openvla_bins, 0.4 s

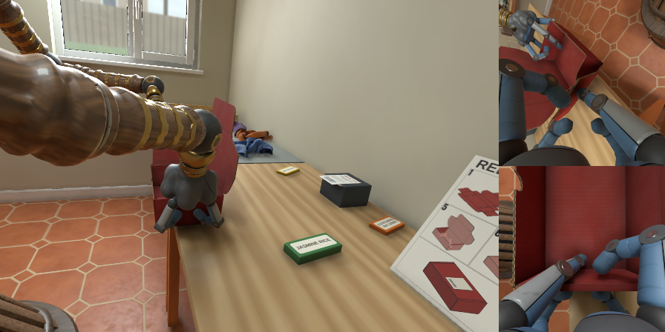R -164 123 723, -26 66 70, 84 52 -18, 14, tips 0 0 179, 34 0 132, 0 34 132, -34 0 132. L -289 -68 951, 28 84 -47, -96 22 -18, 15, tips 0 0 179, 34 0 132, 0 -34 132, -34 0 132. Base. Camera 380, 10 -94 -31

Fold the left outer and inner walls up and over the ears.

128 128 128 128 128 128 29 128 128 128 128 128 128 128 128 128 128 128 128 151 134 104 66 46 175 18 128 128 128 128 128 128 128 128 128 128 128 128 128 128 128
